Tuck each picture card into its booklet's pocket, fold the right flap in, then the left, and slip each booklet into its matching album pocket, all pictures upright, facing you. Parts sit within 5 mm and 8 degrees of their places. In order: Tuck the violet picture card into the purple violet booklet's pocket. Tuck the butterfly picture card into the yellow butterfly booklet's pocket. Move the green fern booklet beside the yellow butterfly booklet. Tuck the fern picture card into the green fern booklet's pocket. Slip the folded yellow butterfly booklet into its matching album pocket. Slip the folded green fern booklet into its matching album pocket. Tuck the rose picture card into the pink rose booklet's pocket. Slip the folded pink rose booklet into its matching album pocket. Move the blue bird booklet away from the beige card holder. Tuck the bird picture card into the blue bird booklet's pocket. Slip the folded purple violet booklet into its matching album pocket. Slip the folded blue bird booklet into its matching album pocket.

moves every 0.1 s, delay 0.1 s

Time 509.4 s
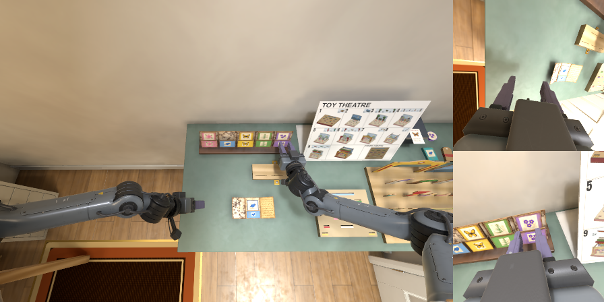C568 R556696333493548587600508504026e613612245 L469696272545589511589455500041e370601253 E500569

R494506467484493508500 L547516498497501489500
R494507467483493508500 L546516498497501489500
R495507467483493508500 L543516498496502490500e527522509
R495507467484494508500 L539514499497501491500e526518509
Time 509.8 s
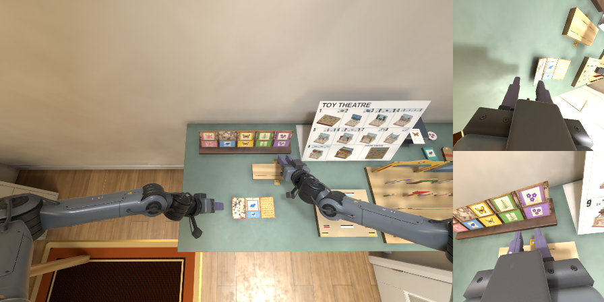C568 R554698320480564574598520510026e620606241 L487702271557582506582443501036e378610256 E500569

R494506468484494508500 L531511499498501493500e521515505
R494507467484493508500 L521508498498501495500
R495507467483493508500 L511504500
R494507467483494508500
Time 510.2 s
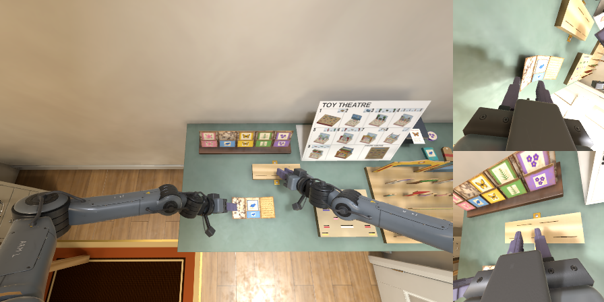C568 R551701303463577552592536512026e626597237 L499707270564576501576436502036e389617259 E500569

R494507468484494508500
R494507467484494509500e502493502
R495507467484494508500
R495507468484493508500
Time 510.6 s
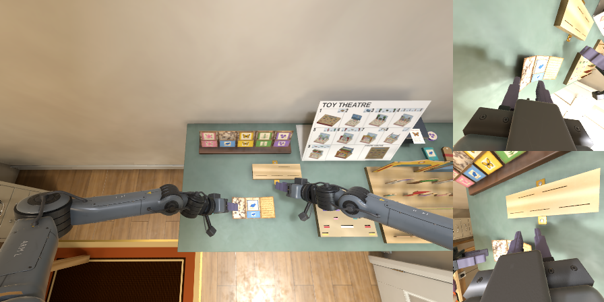C568 R549704291451581532587549510026e627595236 L499707271564577502577436502036e389617259 E500569

R494507467483493508500
R494506468484494508500
R495505472486495507500 L500500500
R496505476488495506500
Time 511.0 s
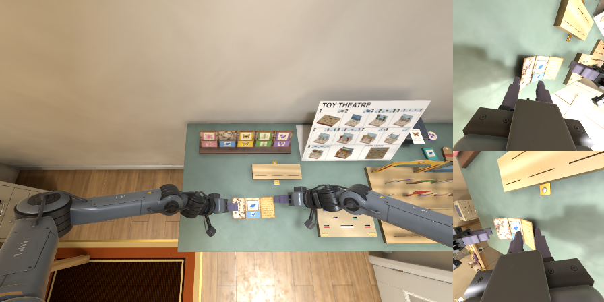C568 R546707275438578505579562504026e627596238 L499707271564577502577436502036e389617259 E500569

R498503487493497503500
R499501496
hold
hold
R494508498 L505506500
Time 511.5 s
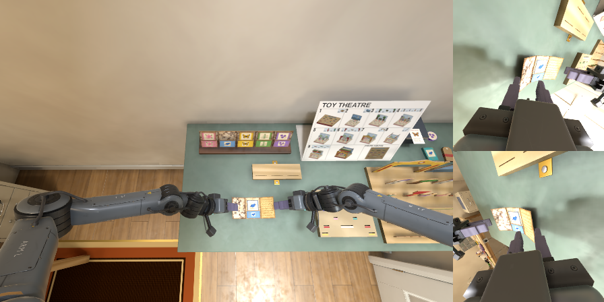C568 R545708272436577498577564502026e626597238 L499707271564577502577436502036e389617259 E500569

R488515496500501500500 L509512499500501500500
R487515496 L509512498
R490510499 L507509499
R491501500 L507504501
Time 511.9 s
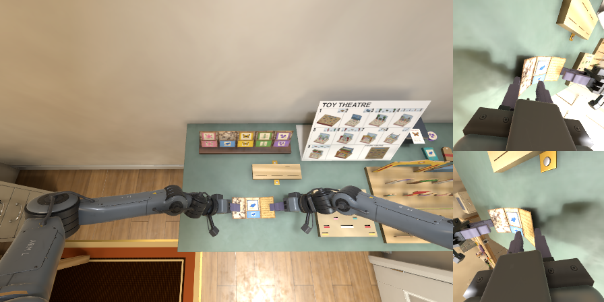C568 R541713271436577499577564501026e623602240 L502711270564577501577436501036e393620259 E500569

R490492500 L506501501
R487485500e502494503 L504499500
R483482500e501494504
R478485499e498499505
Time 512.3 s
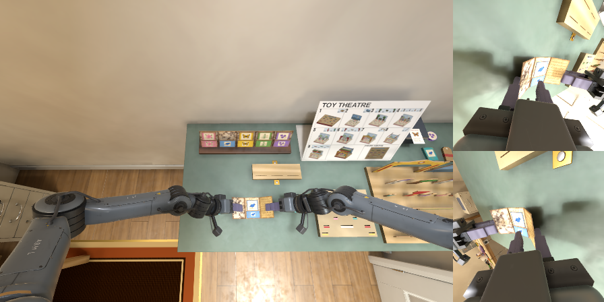C568 R536709271436577499577564501026e623600241 L505711270564577501577436501036e394621259 E500569

R475491499e494505507
R473500499e490510509
R474507500e486514510
R477514499e484516509
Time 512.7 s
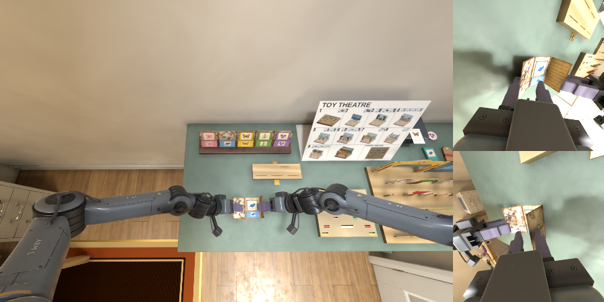C568 R526706271436577499577564501026e620602244 L505711270564577501577436501036e394621259 E500569

R481517499e484516507
R488516500e488513505
R494513500e492509503
R498507500
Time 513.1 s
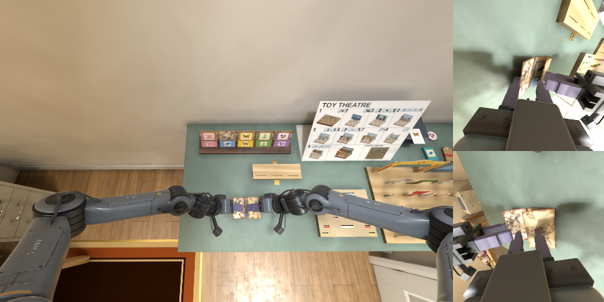C568 R518713270436577499577564501026e613609247 L504711270564577501577436501036e394621259 E500569

R499502500
hold
hold
R505493500
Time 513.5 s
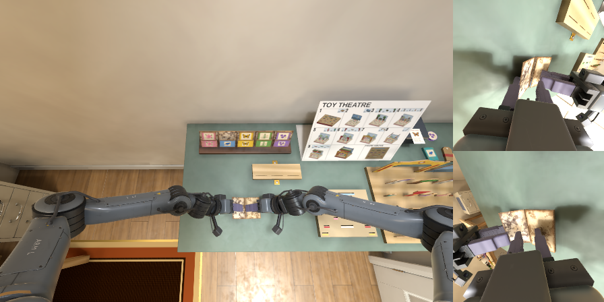C568 R517714270436577499577564501026e613610247 L505711270564577501577436501036e394621259 E500569

R511486501
R522482501
R530480501 L501499500
R534480500 L506492500
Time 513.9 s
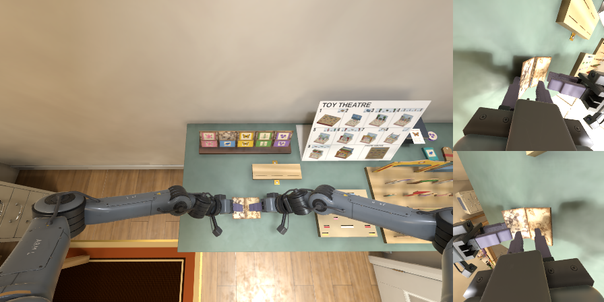C568 R522709270436577499577564501026e617606245 L504711270564577501577436501036e394621259 E500569

R532481501 L512484501
R525485501 L517482501
R518490501 L520485500e513498510
R509495500 L523492500
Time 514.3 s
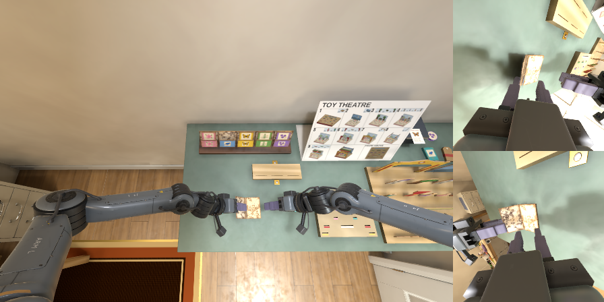C568 R536701271436577499577564501026e626596239 L509706270564577501577436501036e396620261 E500569

L525498501
L524505500
L523510500
L520514500
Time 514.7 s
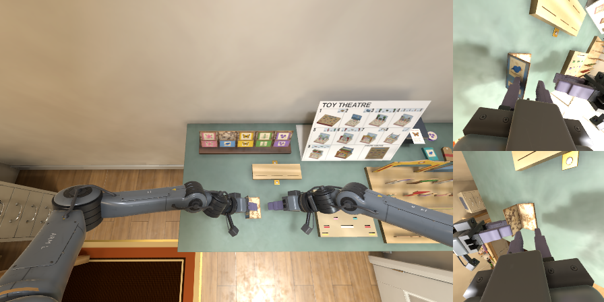C568 R538700271436577499577564501026e627595238 L521705270564577501577436501036e407624263 E500569

L516516500
L510515501e515505500
L505512500
L502507500
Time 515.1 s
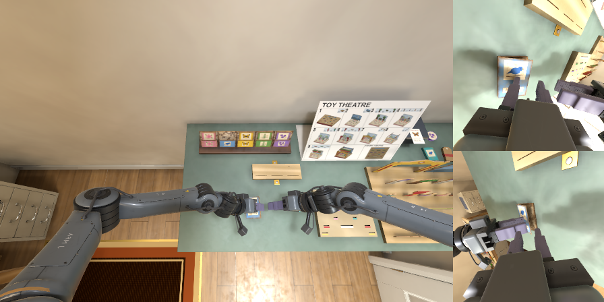C568 R538700271436577499577564501026e627595238 L527711270564577501577436501036e413626263 E500569

hold
hold
hold
L495493500
